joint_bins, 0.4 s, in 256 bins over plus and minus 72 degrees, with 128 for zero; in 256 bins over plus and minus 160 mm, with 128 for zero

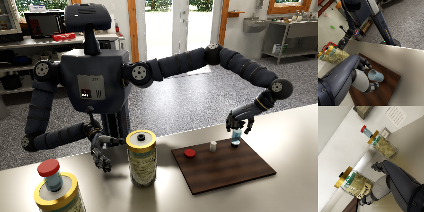R joints 35 9 -80 118 -37 -59 156, 405 198 89, 26 97 0, 97 -26 -1, 96, tips 15 -12 123, 21 106 124, 4 106 125, -13 107 122, -28 103 103. L joints 32 110 -54 69 140 -105 -133, 231 638 88, 0 0 -100, 13 99 0, 32, tips 15 -14 125, 15 -79 125, 6 -44 74, -10 -40 66, -21 -39 59. Torso joints 647. Camera 937 420 568, -87 -12 -48, -13 99 -2

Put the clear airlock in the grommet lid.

128 128 128 128 128 128 128 255 128 128 128 128 128 128 128 128 128 128 128 128 128 128 128 128 127 126 128 128 130 127 55 128 125 128 128 131 128 128 128 128 128 128 128 128 128 128 128
